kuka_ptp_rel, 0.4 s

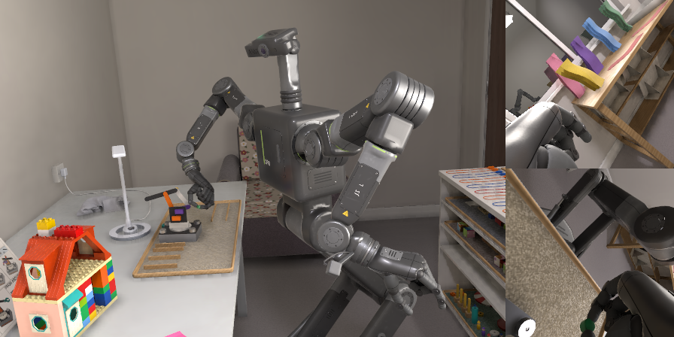R joints 12 110 -46 125 -44 50 13, 236 -341 131, 46 34 -82, -80 55 -23, 3, tips 17 33 106, 19 58 108, 6 45 63, -10 43 56, -22 42 51. L joints 8 119 -62 126 62 -89 158, 46 622 169, -37 25 -89, 52 -74 -42, 35, tips 15 -12 124, 15 -81 125, 7 -44 74, -10 -41 66, -22 -39 60. Torso joints 283. Base. Camera 665 1323 696, -35 -90 -24, -92 38 -7

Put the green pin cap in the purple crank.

R: PTP_REL {A1 9.15, A2 3.47, A3 -13.29, A4 -3.61, A5 6.44, A6 2.51, A7 -28.01}
R: GRIP(0.0)
L: PTP_REL {A1 -0.01, A2 -0.03, A3 0.05, A4 -0.02, A5 0.02, A6 -0.05, A7 -0.02}
L: GRIP(35.4)
